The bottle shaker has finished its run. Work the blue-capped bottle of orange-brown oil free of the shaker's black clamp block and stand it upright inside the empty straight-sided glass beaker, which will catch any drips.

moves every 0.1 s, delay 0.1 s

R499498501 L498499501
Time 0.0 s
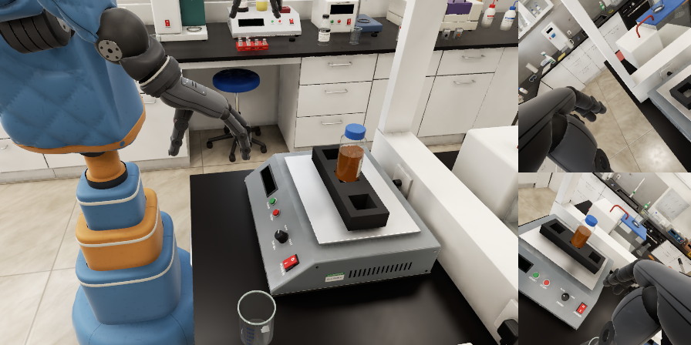C536 R477579384500600500599500517096t517487622i529606624m506607625r482607621e398478375 L496552508500600500401500483096t517513622i529394623m506393625r482393621e446520577

hold
R500498501
R501498501500498499500
R504498501501497498500
R506498500501497498500
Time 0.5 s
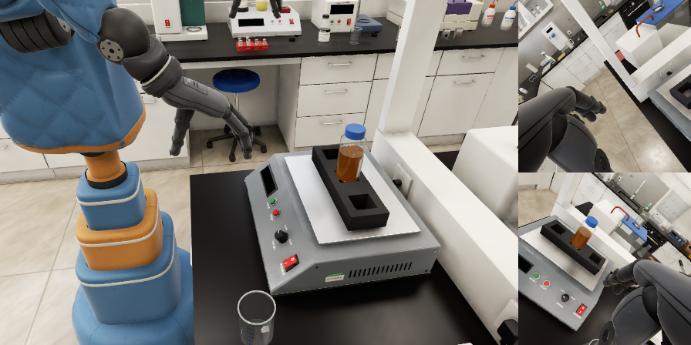C536 R478579384501600500598499519096t517487622i529606624m506607625r482607621e398478375 L496552508500600500401500483096t517513622i529394623m506393625r482393621e446520577

R508498501501496498500
R510497501501494497500
R512496500501494496500e498520482
R513496499501494496500e499523481
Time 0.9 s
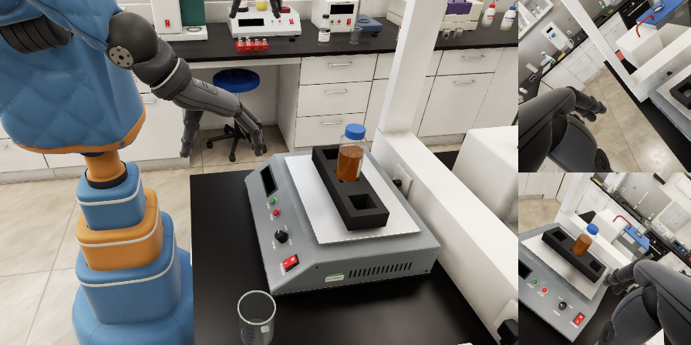C536 R483578384504600502596495526096t517487622i529606624m506607625r482607621e398483370 L496552508500600500401500483096t517513622i529394623m506393625r482393621e446520577

R515496499500493496500e501525481
R518496499500493495500e503528480 L499498501
R520496498500493495500e504531480
R521496497500493494500e506534481
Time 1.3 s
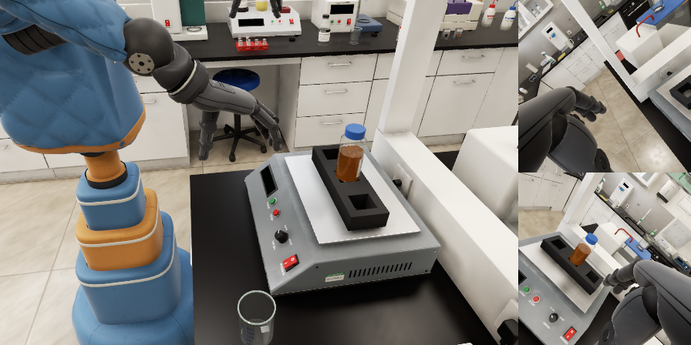C536 R491577383510599504593489536096t517487622i529606623m506607625r482607621e397494361 L496552508500600500401500483096t517513622i529394623m506393625r482393621e446520577

R522496497499493494500e507537482
R524496497499494494500e510540484
R526497497499494493500e513542486
R527498496498495493500e516543489
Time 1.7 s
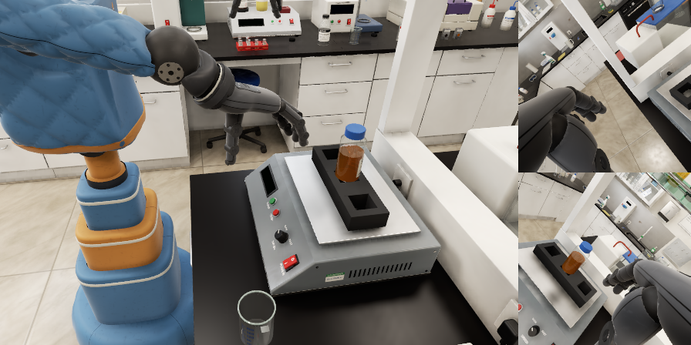C536 R502576382518598505587481545096t517487622i529606623m506607625r482607621e400510353 L496552508500600500401500483096t517513622i529394623m506393625r482393621e446520577

R528498496498496494500e518544492
R529499498498497495500e523544496
R531499499498498495500e526544499
R531500500499498496500
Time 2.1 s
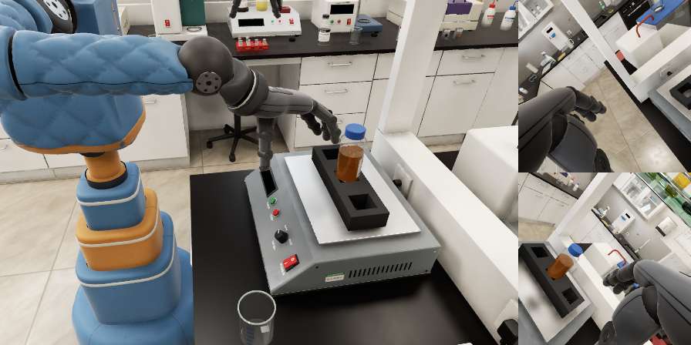C536 R516576380526596504583476551096t517487622i529606623m506607625r482607621e408529350 L496552508500600500401500483096t517513622i529394623m506393625r482393621e446520577

R531501503499499496500
R530503505
R530503508499500499500
R529504512
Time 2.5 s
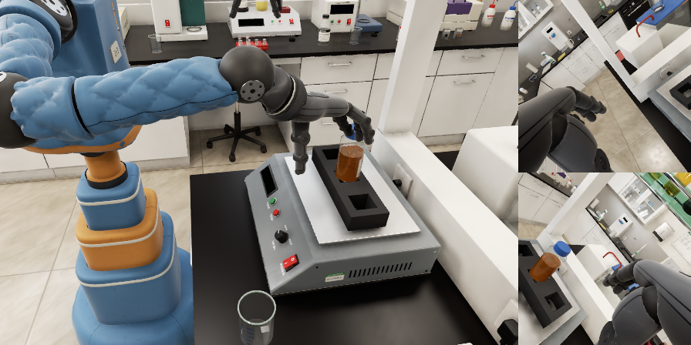C536 R530578381530595503581473552096t517487622i529606623m506607625r482607621e420546353 L496552508500600500401500483096t517513622i529394623m506393625r482393621e446520578

R528505516499500501500e537527524
R526505520499499502500e537526528
R524505523499499503500e536522531
R522505526499499503500e535516532
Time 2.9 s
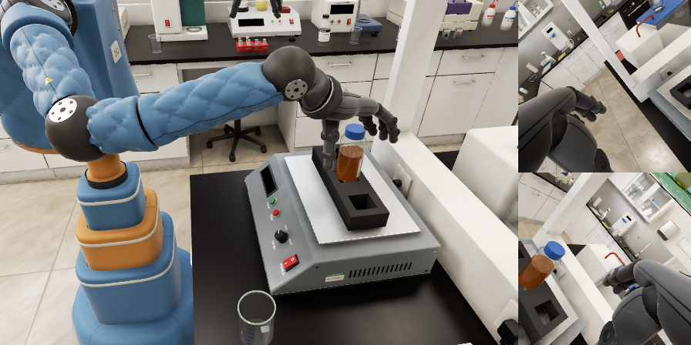C536 R543581388527596503581476553096t517487622i529606623m506607625r482607621e436558363 L496552508500600500401500483096t517513622i529394623m506393625r482393621e446520578

R520505530500499504500e533512533
R517504532500499505500e532508534
R515503534499498506500e530505536
R512501535499497506500e527501535
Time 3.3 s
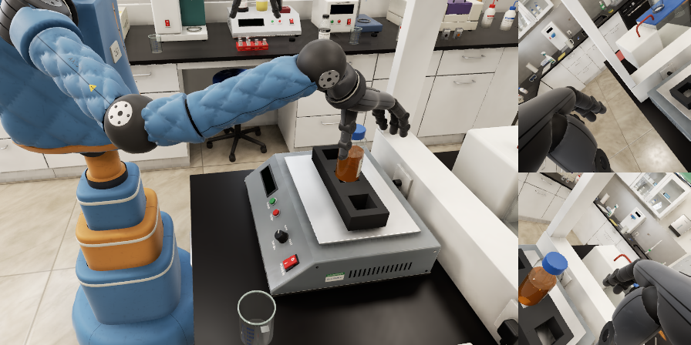C536 R551584401519598503582482555096t517487622i529606623m506607625r482607621e450564377 L496552508500600500401500483096t517513622i529394623m506393625r482393621e446520577

R509501535499497506500e523499533
R506500534499497505500e521498532
R504499533499497505500e518497530
R502498531499497505500e516495528
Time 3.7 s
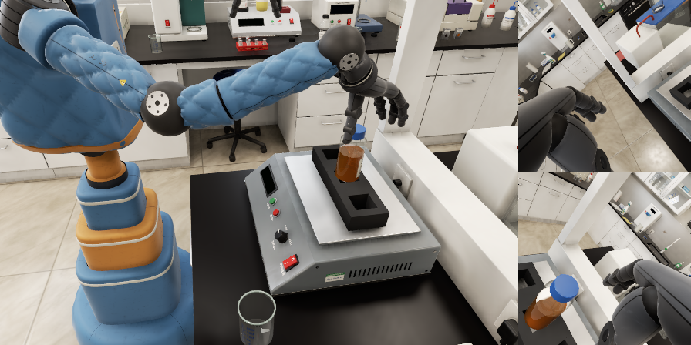C536 R555585416510599503580490559096t517487622i529606623m506607625r482607621e460564392 L496552508500600500401500483096t517513622i529394623m506393625r482393621e446520577

R501498528498497505500e514494526
R500497525498497504500e512493523
R498498521499498503500e509496519
R498497517500498502500
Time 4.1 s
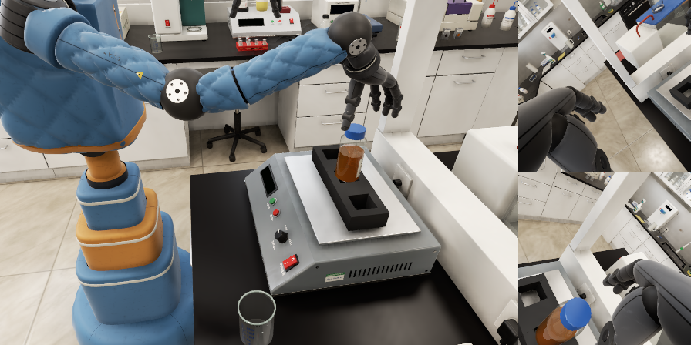C536 R556585427503600501578497563096t517487622i529606623m506607625r482607621e465562402 L496552508500600500401500483096t517513622i529394623m506393625r482393621e446520577

R498498513499498502500
R498497510
R498498505500500501500
hold
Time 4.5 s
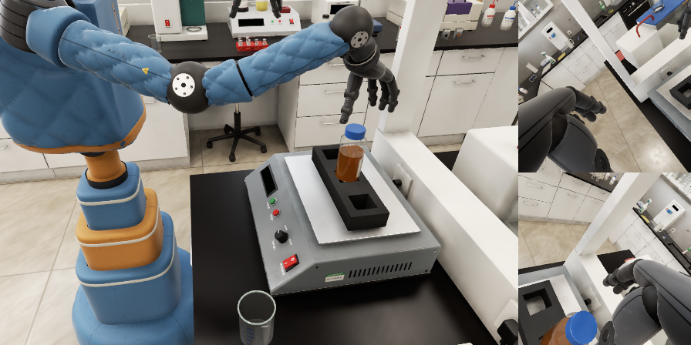C536 R556584432500600500577500564096t517487622i529606623m506607625r482607621e467561406 L496552508500600500401500483096t517513622i529394623m506393625r482393621e446520577

hold
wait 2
R498498501
R496497502
hold
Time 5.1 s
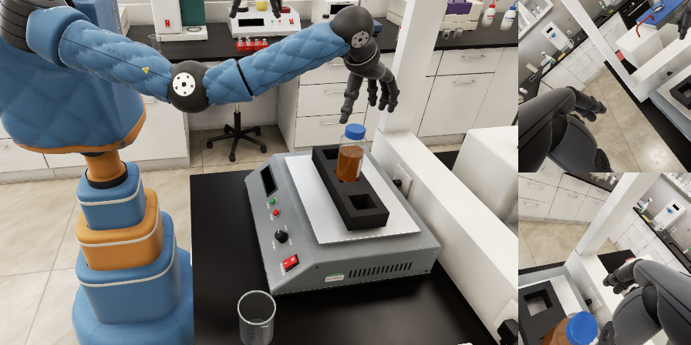C536 R556584432500600500577500564096t517487622i529606623m506607625r482607621e467561406 L496552508500600500401500483096t517513622i529394623m506393625r482393621e446520577

hold
hold
R498506500t500503501i500497501m500497500r500497500
R498516501t500508502i499492501m500491500r501491500
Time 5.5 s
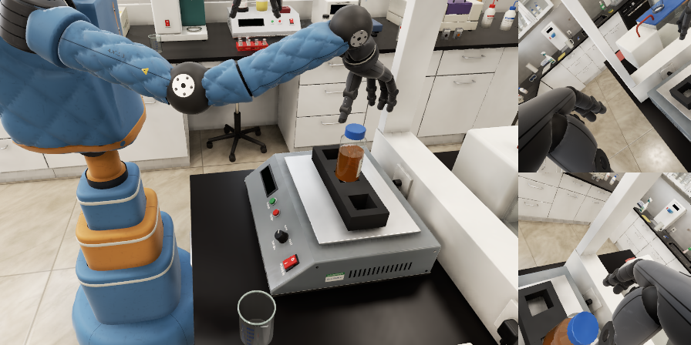C536 R555585432500600500577500564096t517487622i529606624m506607625r482607621e467561406 L496552508500600500401500483096t517513622i529394623m506393625r482393621e446520577

R498522501t500511502i499489501m500488500r501488500
R498522501t500511501i499488500m500488500r501489500
R498518501499500499500t500511500i499489500m500488500r501488500
R498514501t500509499i500495500m500494500r500495500
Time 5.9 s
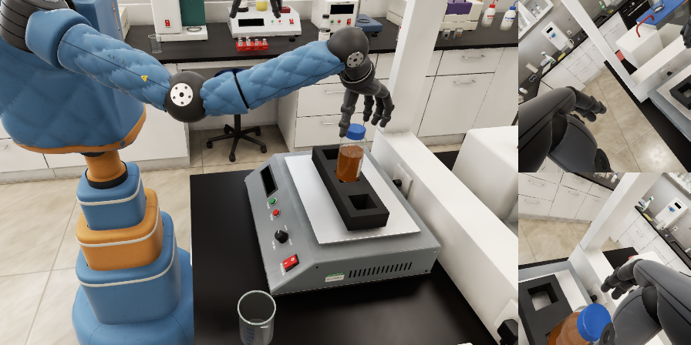C536 R555594432500600500577500564077t517499624i528592625m506594625r483594621e465566406 L496552508500600500401500483096t517513622i529394623m506393625r482393621e446520577

R498507500t500503500i500495500m500495500r500495500
Rt500504500m500497500r500497500
Rt500508500i500495500m500497500
Rt500501500i500499500
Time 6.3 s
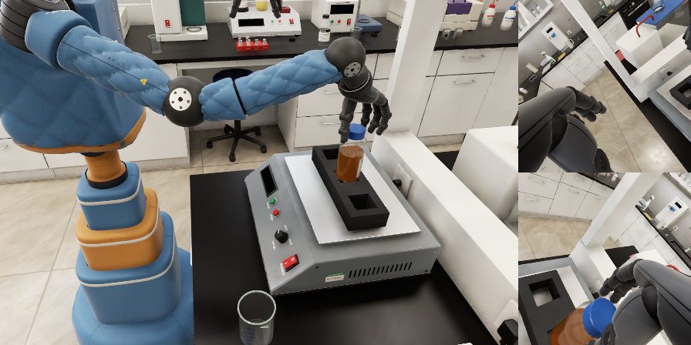C536 R555598432500600500577500564064t517506624i527586625m506587625r484587621e464568406 L496552508500600500401500483096t517513622i529394623m506393625r482393621e446520577

Rt500503500i500497500m500498500r500496500
Rm500498500r500498500
Rt500504500i500495500m500495500r500495500
Ri500495500m500495500r500495500
Rt500504500i500495500m500495500
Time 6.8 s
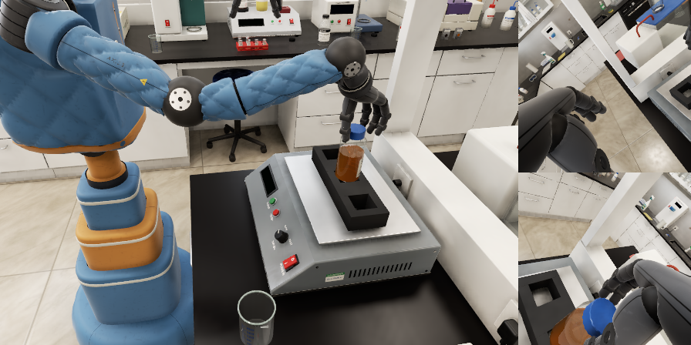C536 R555597432500600500577500564054t517511624i527581625m506583625r484582621e464568406 L496552508500600500401500483096t517513622i529394623m506393625r482393621e446520577

Rt500504500i500495500m500495500r500495500
Ri500495500m500495500r500495500
Rt500504500i500495500m500495500r500495500
Rt500504500i500495500m500495500r500495500
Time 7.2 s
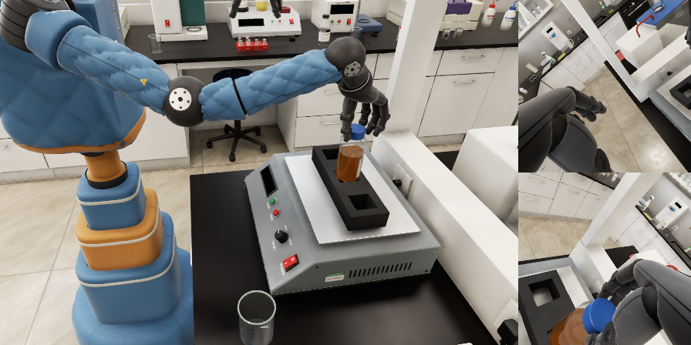C536 R555597432500600499577500564044t517515624i526575625m506577625r485576621e464568406 L496552508500600500401500483096t517513622i529394623m506393625r482393621e446520577

Rt500504500i500495500m500495500r500495500
Rt500499500i500499500m500495500r500495500
Rm500495500r500495500
Rm500495500r500495500
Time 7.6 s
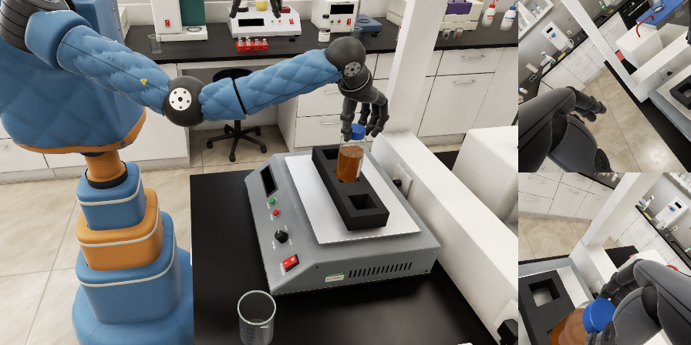C536 R555597432500600500577500564040t517516624i526573625m506571625r485570621e464568406 L496552508500600500401500483096t517513622i529394623m506393625r482393621e446520577

R498498501t500507499i500496499m500499499r500496500
Rt501517497i499492498m500498498
Rm500498499
Rt501517497i499491498m500495499
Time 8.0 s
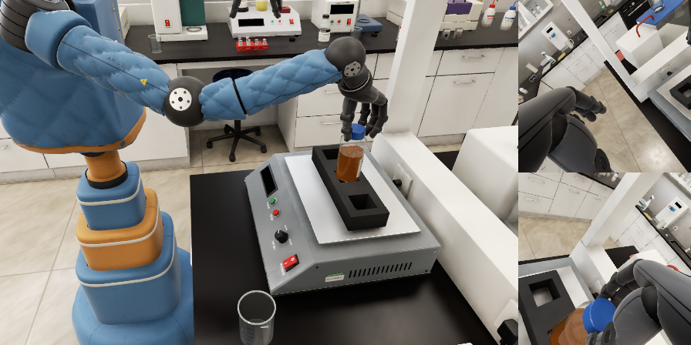C536 R555597432500600499577500564037t517518623i526572624m506570624r486566621e464568406 L496552508500600500401500483096t517513622i529394623m506393625r482393621e446520577

Rt502519497i499489498m500494499
Rt502520496i499488497m500493498
Rt502521496i499486497m500492498r500499500
hold
R498496501t503520496
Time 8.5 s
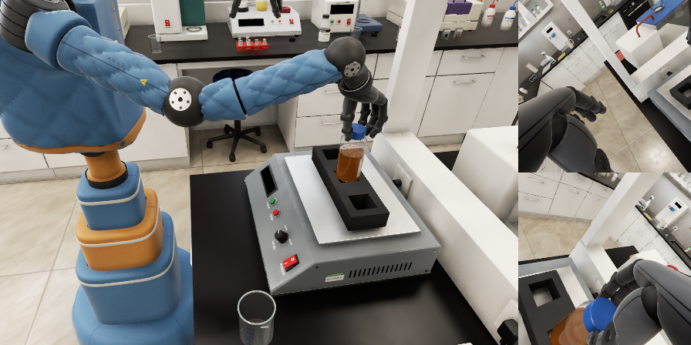C536 R555597432501600500577500564036t516519623i526572624m506570625r486565621e464568406 L496552508500600500401500483096t517513622i529394623m506393625r482393621e446520577

R498487501500501500500
R497476499500503500500
R491468491500505500500t503522495e501494495
R484468481500506500500
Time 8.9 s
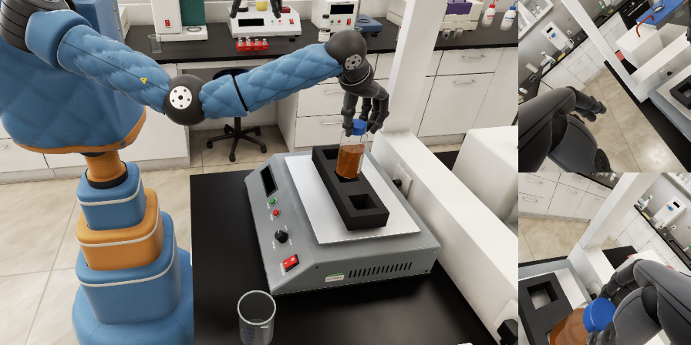C536 R555593432500600500578500563036t516518624i526572625m506570625r486565621e465566405 L496552508500600500401500483096t517513622i529394623m506393625r482393621e446520577

R476480469500507500500t503525494i499484496m500491497
R470494460500507500500t504528493i499483496
R467502456500506501500t504529492i499482495m500490496
R467503456500506501500
